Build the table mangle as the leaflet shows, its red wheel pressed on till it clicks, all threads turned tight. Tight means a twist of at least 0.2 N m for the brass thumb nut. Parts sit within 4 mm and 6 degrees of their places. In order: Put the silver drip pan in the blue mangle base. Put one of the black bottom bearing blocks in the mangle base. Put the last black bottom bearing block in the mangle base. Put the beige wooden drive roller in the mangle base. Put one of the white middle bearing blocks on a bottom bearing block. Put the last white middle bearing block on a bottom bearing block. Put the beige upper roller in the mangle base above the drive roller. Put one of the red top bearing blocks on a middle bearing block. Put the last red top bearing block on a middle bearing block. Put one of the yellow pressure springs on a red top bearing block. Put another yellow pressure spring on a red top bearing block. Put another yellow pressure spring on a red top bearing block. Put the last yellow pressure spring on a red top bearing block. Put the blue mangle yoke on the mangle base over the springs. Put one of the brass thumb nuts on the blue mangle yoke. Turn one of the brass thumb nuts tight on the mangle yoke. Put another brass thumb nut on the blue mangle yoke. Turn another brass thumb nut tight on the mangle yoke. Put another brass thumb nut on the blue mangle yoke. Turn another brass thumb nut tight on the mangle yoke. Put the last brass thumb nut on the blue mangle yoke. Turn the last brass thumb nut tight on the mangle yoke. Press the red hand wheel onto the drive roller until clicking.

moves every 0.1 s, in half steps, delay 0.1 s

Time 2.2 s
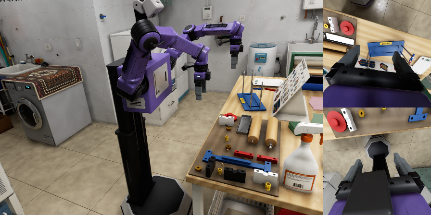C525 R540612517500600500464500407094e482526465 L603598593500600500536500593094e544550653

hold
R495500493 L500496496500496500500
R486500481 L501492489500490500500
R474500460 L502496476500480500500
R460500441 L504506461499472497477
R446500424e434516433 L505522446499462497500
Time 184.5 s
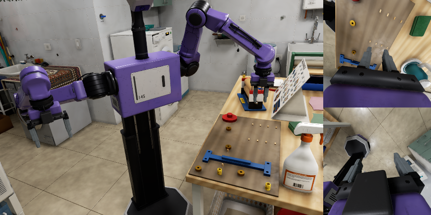C525 R397602417500600500413500450094e349588472 L606615494500600501596500472033e538514510

L461474352497530501500
L461476352497532501500e497512480
L461476352497532501500e507516479
L461478352499532502500e521518479
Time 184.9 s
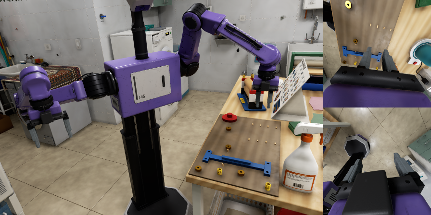C525 R397602416500600500413500450094e349588472 L600611470500600501590500457033e534517505

L462478351497530501500e528524474
L462482351497530501500
L463484349497530501500
L462488351498530499500
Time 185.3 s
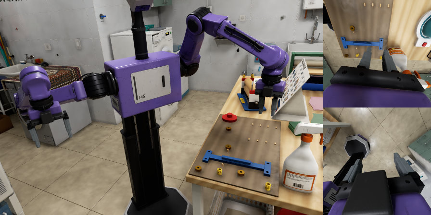C525 R397602417500600500413500450094e349588472 L594608447500600501582500442033e537521501

L462494351498530499500
L462504351498530499500
L463518356497530501500
L468550377497526501500
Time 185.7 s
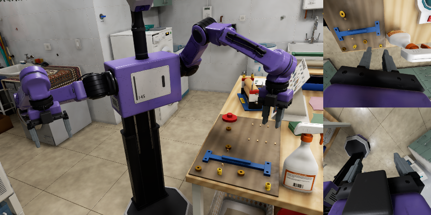C525 R397602417500600500413500450094e349588472 L588607423500600501571500429033e542530492

L477582405497518501500
L486616442
L494638469
L499650490498502499500
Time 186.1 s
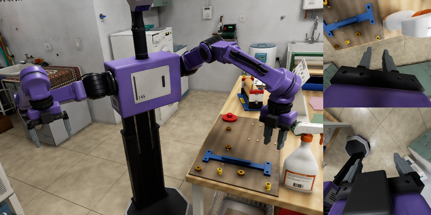C525 R397602416500600500413500450094e349588472 L584620408500600501563501423033e547547482

L501652498e504570477
L502638501e502568480
L502620501e503566483
L502590501e505554487
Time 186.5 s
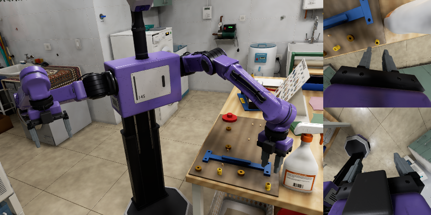C525 R397602416500600500413500450094e349588472 L584642407500600501563500422033e548559478

L502564501e504540493
L502540501e500526496
L502522501e499514497
hold
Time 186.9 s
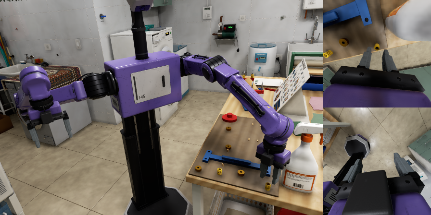C525 R397602417500600500413500450094e349588472 L584653407500600500563500422033e549566477

hold
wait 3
L500500500
L500508500
L500520500499500502500
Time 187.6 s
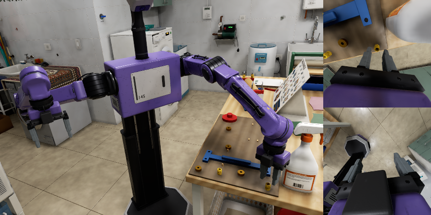C525 R397602416500600500413500450094e349588472 L584654408500600500563500422033e549567477

L499534502
L499542502
L500540500
L500530500
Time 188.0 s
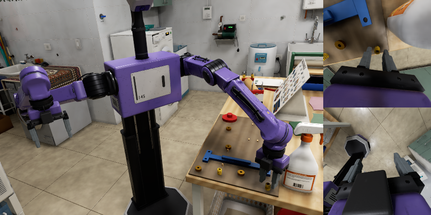C525 R397602417500600500413500450094e349588472 L584659408500600500563500422033e549570477

L500520500
hold
hold
hold
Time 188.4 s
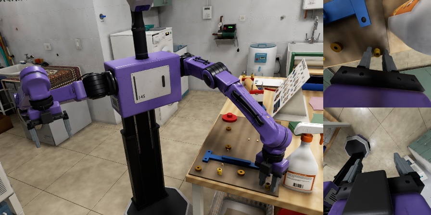C525 R397602416500600500413500450094e349588472 L584662408500600500563500422033e550573477

L500500500500502500476
hold
hold
hold
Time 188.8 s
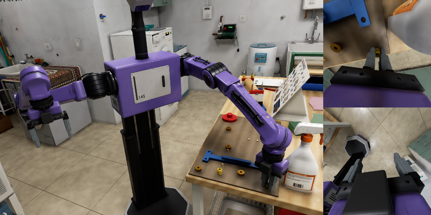C525 R397602416500600500413500450094e349588472 L584662408500600500562500422016e550573477

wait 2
L499484506500498500500
L497468514500496500500
L494454540500490500500
L491448570500486500500e484376521
